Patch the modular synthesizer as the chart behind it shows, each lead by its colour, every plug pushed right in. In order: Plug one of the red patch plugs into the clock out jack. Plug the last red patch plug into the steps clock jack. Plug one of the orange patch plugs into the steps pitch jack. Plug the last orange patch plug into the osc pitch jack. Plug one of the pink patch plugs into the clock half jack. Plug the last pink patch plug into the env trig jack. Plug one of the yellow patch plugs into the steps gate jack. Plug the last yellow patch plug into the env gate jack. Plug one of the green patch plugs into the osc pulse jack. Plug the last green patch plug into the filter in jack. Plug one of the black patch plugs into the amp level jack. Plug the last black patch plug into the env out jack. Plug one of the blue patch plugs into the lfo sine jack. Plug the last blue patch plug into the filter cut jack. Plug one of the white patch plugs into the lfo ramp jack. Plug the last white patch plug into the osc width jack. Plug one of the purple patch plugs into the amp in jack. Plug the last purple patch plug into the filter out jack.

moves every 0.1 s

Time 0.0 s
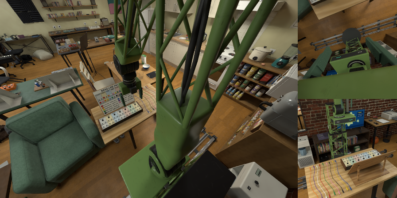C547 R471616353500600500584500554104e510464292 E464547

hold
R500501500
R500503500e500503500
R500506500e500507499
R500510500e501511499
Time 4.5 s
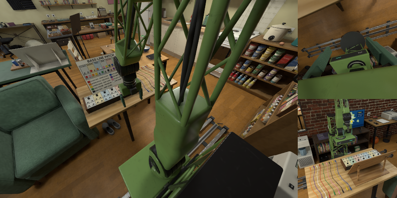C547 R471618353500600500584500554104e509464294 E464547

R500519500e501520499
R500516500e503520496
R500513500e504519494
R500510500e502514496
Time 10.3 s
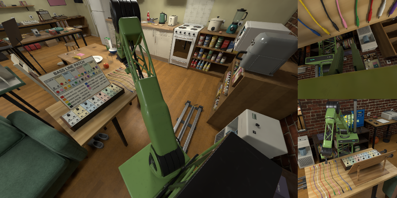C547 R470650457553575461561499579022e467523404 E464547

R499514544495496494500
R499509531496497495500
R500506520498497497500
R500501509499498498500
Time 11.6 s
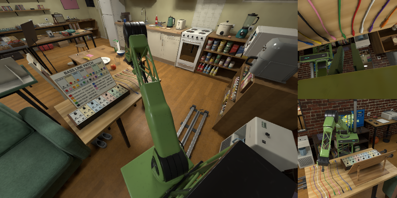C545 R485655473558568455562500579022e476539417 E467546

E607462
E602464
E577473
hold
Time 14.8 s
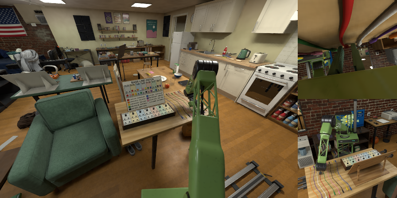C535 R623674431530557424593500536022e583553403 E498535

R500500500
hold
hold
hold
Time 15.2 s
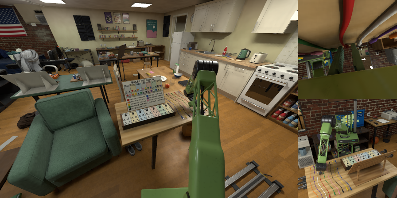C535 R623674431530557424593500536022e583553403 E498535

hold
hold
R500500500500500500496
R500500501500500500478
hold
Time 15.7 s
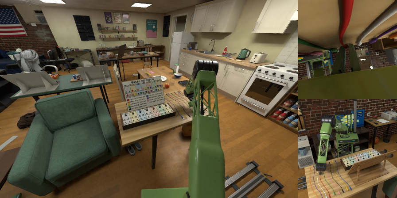C535 R623674431530557424593500536010e583553403 E498535

hold
hold
hold
hold
R500496500
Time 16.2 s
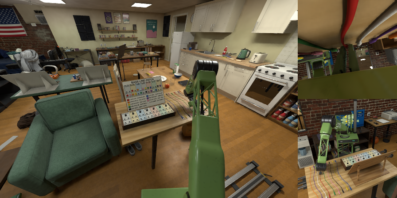C535 R623674431530557424593500536009e583553403 E498535

R500491500
R499481503501500500500
R497473508503500501500
R493466520507499502500
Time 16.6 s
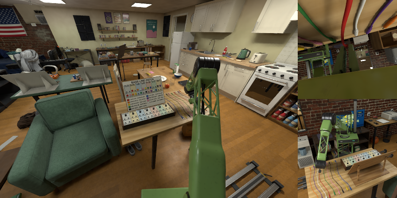C535 R622664433529560426593500536009e581548400 E498535

R488461534512498503500
R484458545515498503500
R483457551517498504500
R482458555519498504500
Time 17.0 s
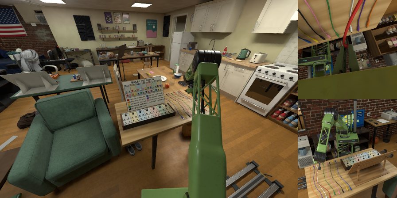C535 R616648451528575440592496539009e575538395 E498535

R482456556520498504500
R481455558520497503500
R482455559521496501500
R482455559521495500500
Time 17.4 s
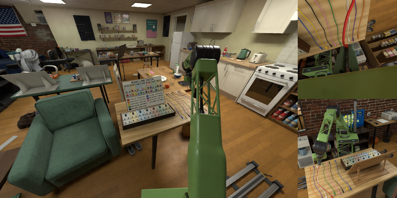C535 R608626479527591469590486540009e569532391 E498535

R482454558521495500500
R483454558521495499500
R484453555521495499500
R485454548520495499500
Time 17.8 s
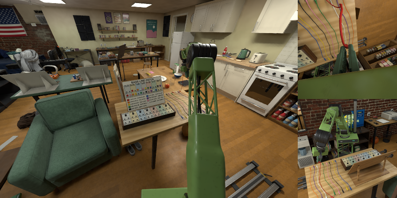C535 R600606503529596500587473541009e564530390 E498535

R487455539518496498500
R490456528515496498500
R492459520512496498500
R494459508509496499500
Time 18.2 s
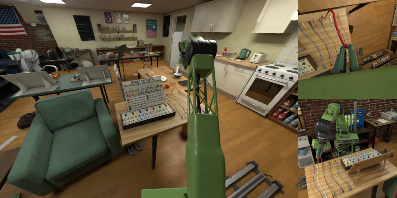C535 R596586514532593520584463539009e560526387 E498535

R495461497506496499500
R498464486503497500500
R500467477500497500500
R503471468497497501500
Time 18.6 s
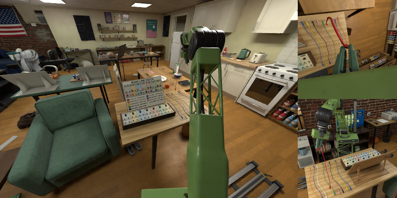C535 R595571507531592525582461543009e559516378 E498535

R504475461495498501500
R506479456493499501500
R506482454492499502500
R506485456492499502500
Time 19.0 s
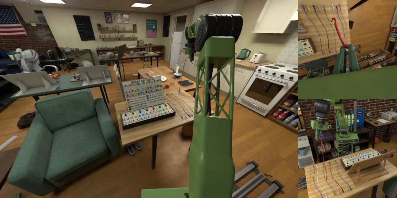C535 R597563490529594518581466547009e560505365 E498535

R506488459492499501500
R505491464492499501500
R505493469493499501500
R504495476495500501500
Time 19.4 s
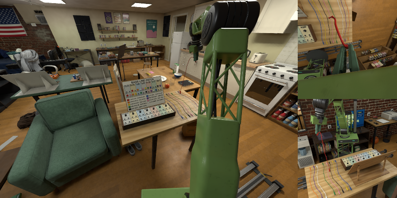C535 R600558473527596508581473552009e561498355 E498535

R503496481496500501500
R502498487
R501500493
R500500497499500500500
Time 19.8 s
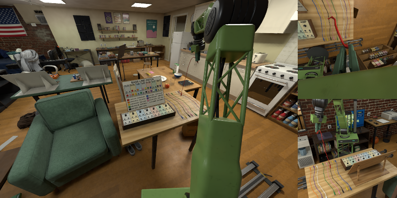C535 R600558468526596505581475553009e561495351 E498535

hold
hold
hold
hold
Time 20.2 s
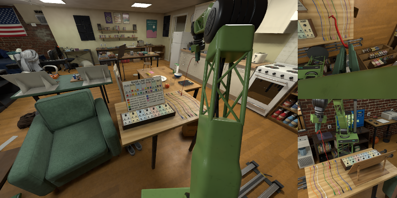C535 R600558468526596505581476553009e561495351 E498535

B498505499
B495513497
B492521494
B489529492
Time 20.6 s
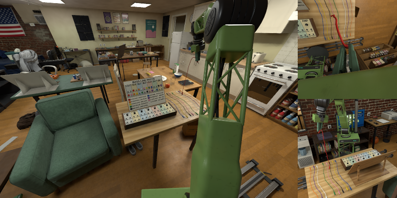C535 R600558468526596505581476553009e561495351 E498535

B486537490
B483544488
B481549487
B478554485
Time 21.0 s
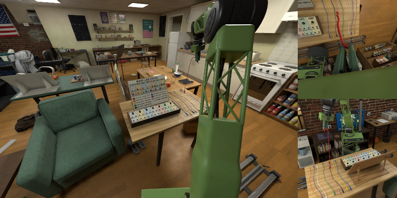C535 R600558468526596505581476553009e563495353 E498535

B476558484
B474561483
B472562483
B471562483
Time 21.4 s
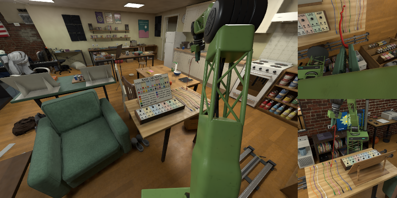C535 R600557468526596505581476553009e564495353 E498535

B470562483
B470561483
B471558483
B472554484
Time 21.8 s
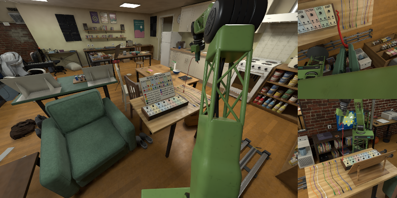C535 R600558468526596505581476553009e563495353 E498535

B473549486
B475544488
B478538489
B482531490
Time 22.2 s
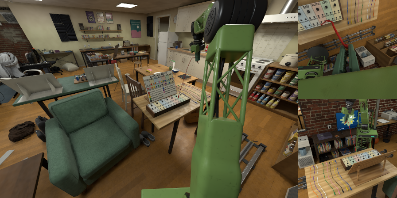C535 R600557468526596505581476553009e562495353 E498535

B486524493
B489517495
B494509497
hold
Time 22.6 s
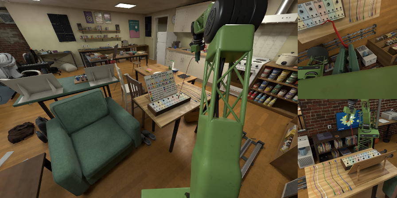C535 R600557468526596505581475553009e561495352 E498535

hold
hold
hold
hold
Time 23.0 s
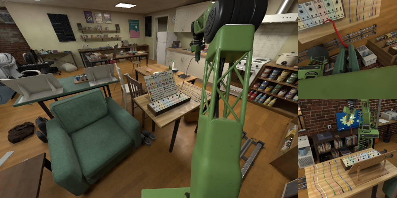C535 R600558468526596505581476553009e561495351 E498535

hold
hold
hold
hold
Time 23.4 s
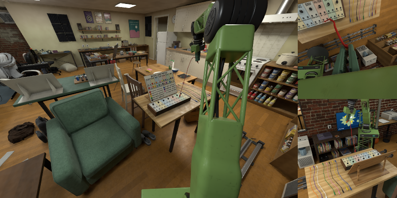C535 R600558468526596505581476553009e561495351 E498535

hold
hold
hold
hold
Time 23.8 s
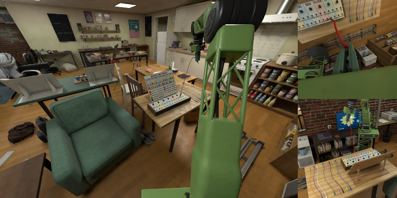C535 R600558468526596505581476553009e561495351 E498535

hold
hold
hold
hold
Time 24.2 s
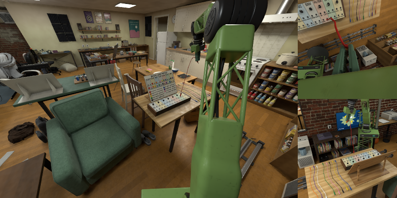C535 R600558468526596505581476553009e561495351 E498535

hold
hold
hold
hold
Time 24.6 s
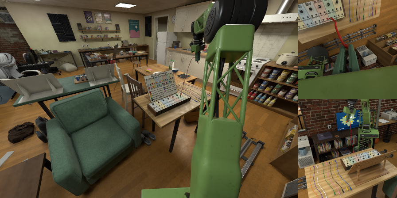C535 R600558468526596505581476553009e561495351 E498535

hold
hold
hold
hold
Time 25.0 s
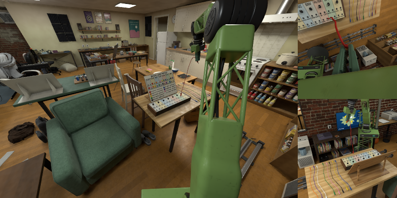C535 R600558468526596505581476553009e561495351 E498535

hold
hold
hold
hold
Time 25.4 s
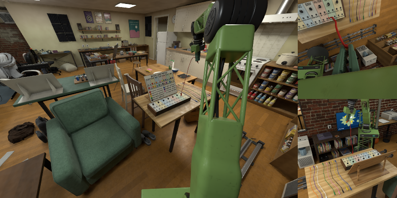C535 R600558468526596505581476553009e561495351 E498535

hold
hold
hold
hold
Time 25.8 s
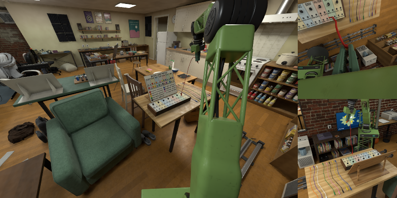C535 R600558468526596505581476553009e561495351 E498535

hold
hold
hold
hold
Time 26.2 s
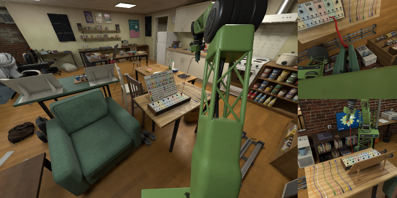C535 R600558468526596505581476553009e561495351 E498535

hold
hold
hold
hold
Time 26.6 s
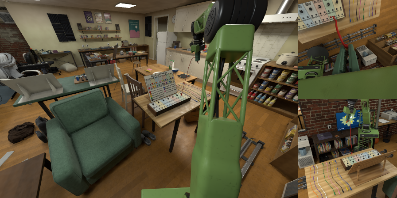C535 R600558468526596505581476553009e561495351 E498535

hold
hold
hold
hold
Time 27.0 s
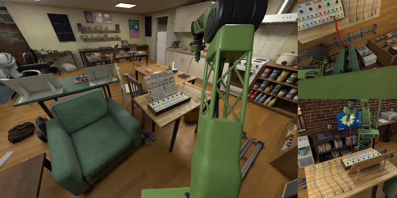C535 R600558468526596505581476553009e561495351 E498535

hold
hold
hold
hold
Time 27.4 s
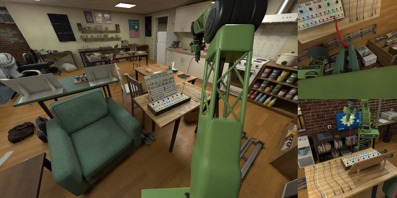C535 R600558468526596505581476553009e561495351 E498535

hold
hold
hold
hold
R498507499
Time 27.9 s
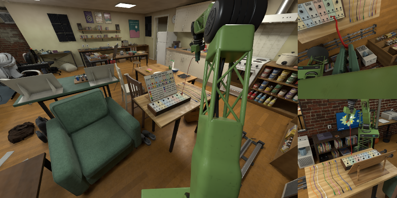C535 R600558468526596505581476553009e561495351 E498535

R495517497
R487529493501500501500
R478537488503500503500
R468541484505499506500
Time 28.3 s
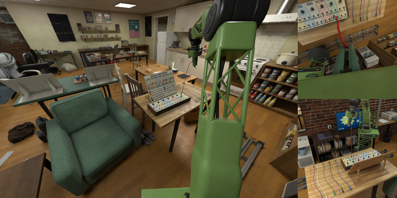C535 R596567465525597506581476553009e558493348 E498535

R461543481506499508500
R454540478507499509500
R449537476508499510500
R447535475508499512500
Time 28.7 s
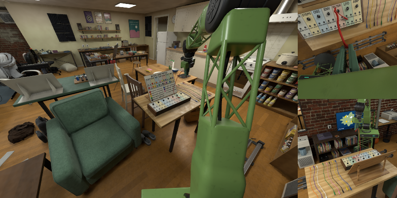C535 R575587456512598517583480552009e553486337 E498535

R446536476509498512500
R446537477509498512500
R447536478509499512500
R452535482508499512500
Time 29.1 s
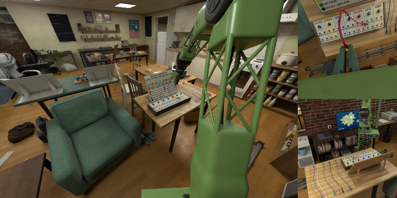C535 R552604446496595530585488551009e547482329 E498535

R455532484508499511500
R462528487507499509500
R472521490505499507500
R479517493504499506500
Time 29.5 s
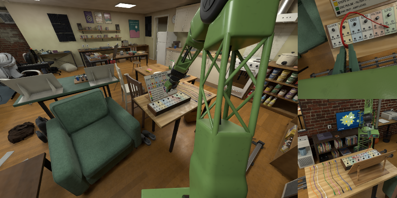C535 R537615440484591539586493551009e544482328 E498535

R480516494504499505500
R479516494504499504500
R481516494503499504500
R485517494502499504500
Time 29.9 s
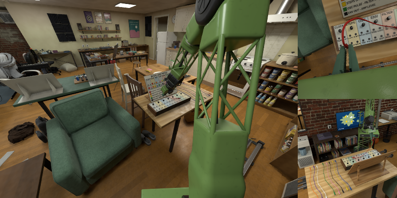C535 R527623437477587544586496552009e542483331 E498535

R487518496502500504500
R486517496502500503500
R486517495502499503500
R487518495503499503500
